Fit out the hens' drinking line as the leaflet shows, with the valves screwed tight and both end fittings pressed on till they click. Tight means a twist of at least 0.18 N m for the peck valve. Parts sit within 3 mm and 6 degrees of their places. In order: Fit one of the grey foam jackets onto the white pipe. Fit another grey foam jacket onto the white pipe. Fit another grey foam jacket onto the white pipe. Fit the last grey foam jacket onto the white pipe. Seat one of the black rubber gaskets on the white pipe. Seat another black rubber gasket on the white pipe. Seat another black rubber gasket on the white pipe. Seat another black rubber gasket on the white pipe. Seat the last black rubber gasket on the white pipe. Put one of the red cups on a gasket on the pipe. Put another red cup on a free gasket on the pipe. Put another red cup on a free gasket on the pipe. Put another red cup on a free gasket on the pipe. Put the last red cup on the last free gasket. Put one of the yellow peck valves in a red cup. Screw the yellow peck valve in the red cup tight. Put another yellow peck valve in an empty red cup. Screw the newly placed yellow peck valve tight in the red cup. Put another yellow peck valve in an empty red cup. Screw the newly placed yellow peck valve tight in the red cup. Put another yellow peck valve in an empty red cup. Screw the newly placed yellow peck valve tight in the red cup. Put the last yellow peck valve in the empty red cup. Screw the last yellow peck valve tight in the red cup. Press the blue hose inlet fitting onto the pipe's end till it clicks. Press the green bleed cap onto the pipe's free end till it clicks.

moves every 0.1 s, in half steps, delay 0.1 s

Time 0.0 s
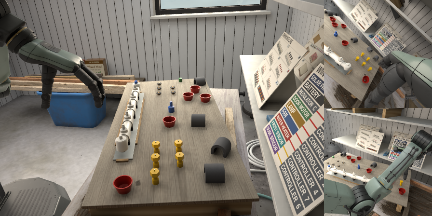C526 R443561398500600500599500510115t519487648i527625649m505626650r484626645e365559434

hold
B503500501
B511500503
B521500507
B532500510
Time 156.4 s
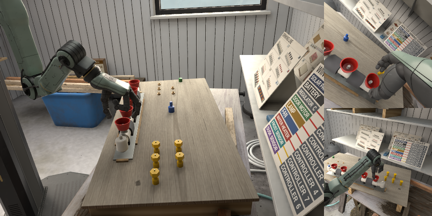C526 R461599451501600499600499501071t519511649i531601650m508601650r487549579e370582493

Rt500496500i497506501m499489496
Rt500488501i494513501m498472483
Rt500481499i493520499m499456458
Rt501482498i493517497m501467450
Rt501488498i495509498m501485467
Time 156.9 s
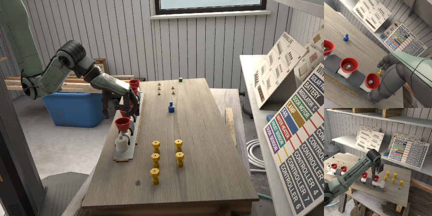C526 R461599451501600499600499501074t519499649i525616651m506568628r487549579e370582493

Ri497503499m501496487
Rm500499493
hold
hold
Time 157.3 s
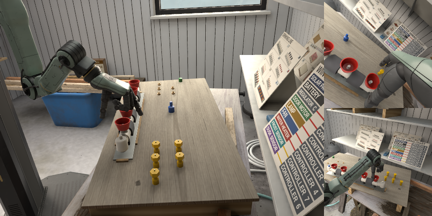C526 R461599451501600499600499501083t520487647i520625648m508552593r487549579e370582493

R521496477500494500500t500506501i500494501
R543494453500486500500t500509501i500491501
R555506436500476502500t499511501i499490501
R561520428500468500500t499510500i499490500
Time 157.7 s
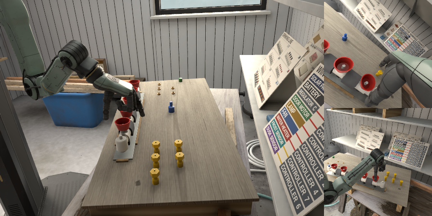C526 R466599446501600499600500507074t520492648i520619649m508552590r487549579e376581487

R562522430500466500500t500510500i500490500
R557522436500468500500t500510500i500490500
R552524441500470498500t500511500i500490500
R549524444500474498500t500511500i500489500
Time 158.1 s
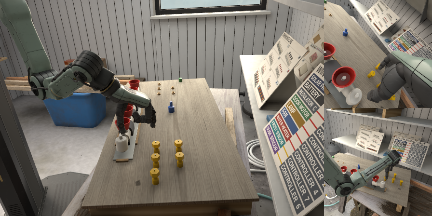C526 R479604431499600500595501531054t519506649i519605650m508552590r487549579e392574471

R545524447500476498500t500511500i500489500
R539534456500484498500t500510500i500495500
R530542469500492500500t500502500i500495500
R516530482t500502500i500496500
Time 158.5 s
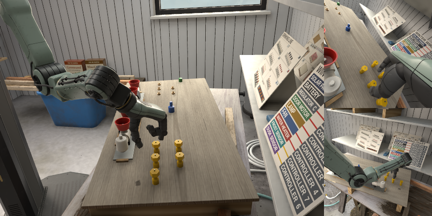C526 R489610419500600501588500548034t519519649i519593650m508552590r487549579e403565459

R505510495498500498500t500503500i500496500
Rt500503500
Rt501500500i500499500
R500502500t500502500i500498500
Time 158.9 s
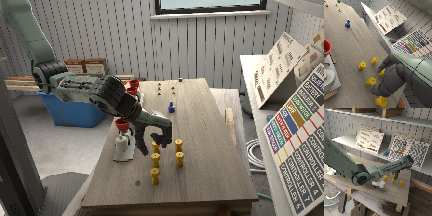C526 R491614417500600500587500549029t519523649i520589650m508552589r487549579e405563457

R500520500t500504500i500496500
R500540500500498500500t500505500i500496500
R500542500t500505500i500496500
R500530500t500504500i500496500
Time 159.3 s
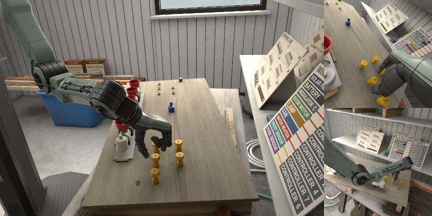C526 R491618417500600500587500549025t520526649i520587650m508552589r487549579e405563457

R500516500t500504500i500496500
Rt500504500i500496500
Rt500504500i500495500
Rt500504500i500495500
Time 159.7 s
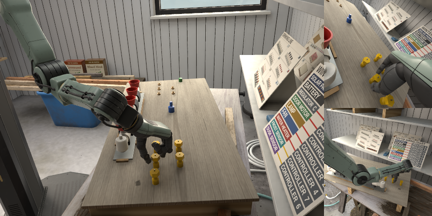C526 R491623417500600500587500550017t520531649i520582650m508552589r487549579e405563457

Rt500505500i501495500
Rt500504500i501495500
Rt499504500i500495500
Rt500503499i500496499
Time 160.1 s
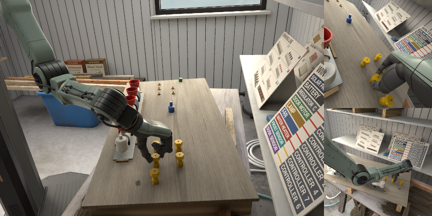C526 R491623417500600500587500550010t520535649i521577650m508552589r487549579e405563457

Rt501508497i501493497m500500497r500500497
Rt502513496i502488496m500500496
Rr500500496
Rm500500496r500500497
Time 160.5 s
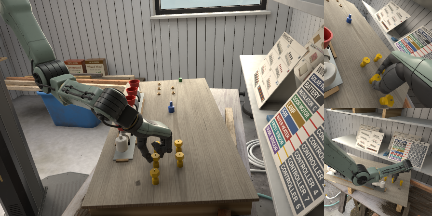C526 R491623417500600500587500550009t520536648i521576650m508552587r487549577e405563457

R500498502i501489497m500500496r500500497
R500486502m500500496r500500497
R498470502m500500496r500501497
R496454517m500500496r500501497
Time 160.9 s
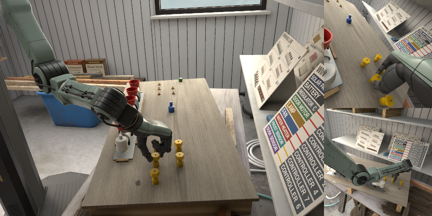C526 R491621417500600500587500550009t520536648i521575650m508552582r487549573e405563457

R491442539500498500500
R486442565500494500500m500501497r500501497
R483450586500492500500
R479460597502488502500
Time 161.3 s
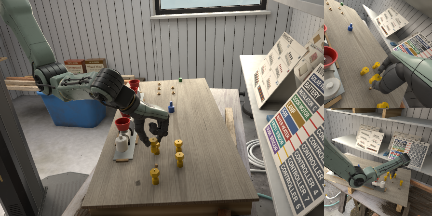C526 R489610425500600499586500551009t520536648i521575650m508553578r487550570e402567462

R476466602502484502500m500501499r500501499
R477470604502484502500
R479474605502482502500
R479478605502482502500
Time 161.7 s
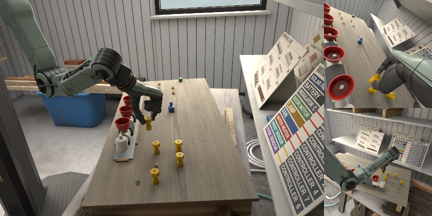C526 R484602447501600499580500560009t520536648i521575650m508554576r487551568e397573473

R478480608502482502500
R476482608502482502500
R478484608502482502500
R478484608502482502500
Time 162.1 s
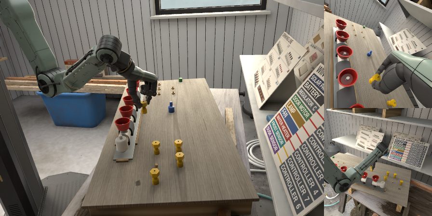C526 R480597471500600499572500570009t520536648i521575650m508554576r487552568e393577483

R477484606502482502500
R477486606502482500500
R478486608502482500500
R478486608502482502500
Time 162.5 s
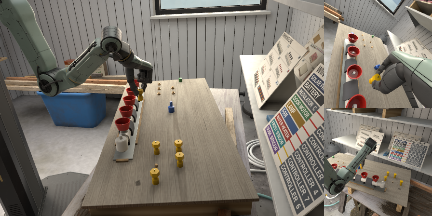C526 R475593494500600499562500579009t520536648i521575650m508554576r487552568e389579490

R478488608502482502500
R478490608502484500500
R477490606502484500500
R478492608502484502500
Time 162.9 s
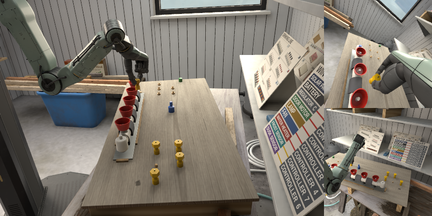C526 R470590518500600499551501586009t520536648i521575650m508554576r487552568e387580497

R478494608502486502500
R478498608502488500500
R477504606502492500500
R481514586502496500500
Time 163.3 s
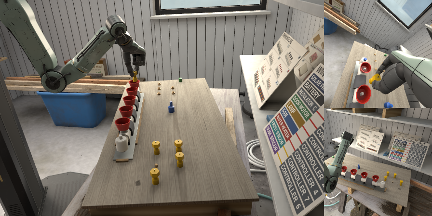C526 R465589541500600499541501591009t520536648i521575650m508554576r487552568e386580503

R486524563
R494520534
hold
hold
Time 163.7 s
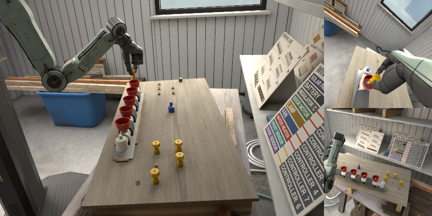C526 R461593556500600499540501592009t520536648i521575650m508554576r487552568e384580506

R500500500502500500500
R500502500
R500516498502500500500
R500530498504500499500
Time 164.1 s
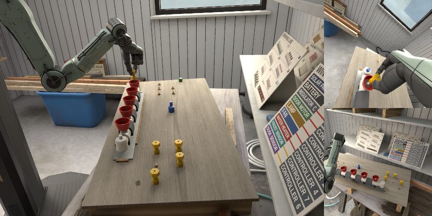C526 R462593556500600500540500592009t520536648i521575650m508554576r487552568e383580506

R500530498
R500522500
R500518500
R498516500
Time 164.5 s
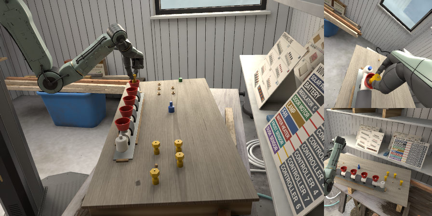C526 R462599556501600501540498592009t520536648i521575650m508554576r487552568e380581504

R500510500500506500500
R500502500502514500500
R500500500500524500500
R500502500500534500500
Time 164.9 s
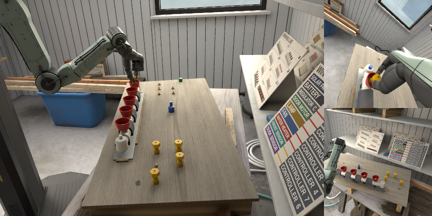C526 R461601556501600502544498590009t519536648i521575650m508554576r487552568e378582504

R500500500500538500500
R500500500500538500500
R500502500500538498500
R500502500500538498500
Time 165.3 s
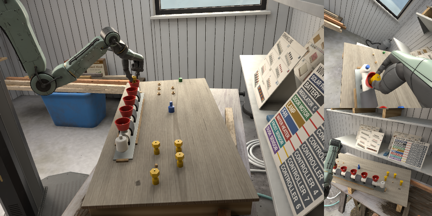C526 R461601556501600502567498574009t519536648i521575650m508554576r487552568e372582503

R500500500500536500500
R500500500500536500500
R500502500500530500500
R500502500500524500500
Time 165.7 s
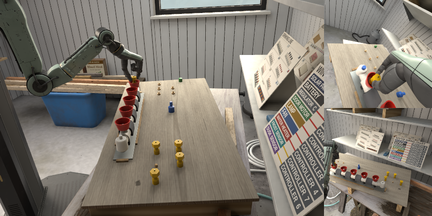C526 R461601556501600501585498552009t519536648i521575650m508554576r487552568e368583502

R500500500498514500500
hold
hold
hold
